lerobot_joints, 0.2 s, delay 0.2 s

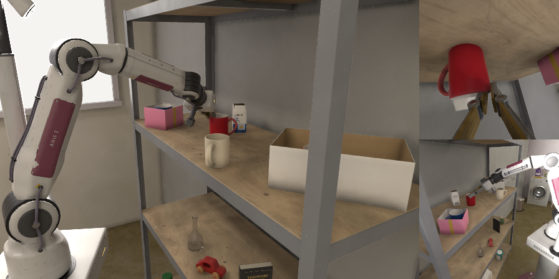R joints -31 17 95 66 35 -83, 518 463 1188, 32 79 -52, -93 38 0, 8. Camera 398 -757 1460, 9 95 -29, 100 -10 -1
{"j1.pos": -30.7, "j2.pos": 16.7, "j3.pos": 95.2, "j4.pos": 66.4, "j5.pos": 34.5, "j6.pos": -83.4, "grip.pos": 5}

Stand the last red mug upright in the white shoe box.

{"j1.pos": -29.5, "j2.pos": 14.9, "j3.pos": 91.8, "j4.pos": 59.7, "j5.pos": 35.9, "j6.pos": -75.3, "grip.pos": 0}
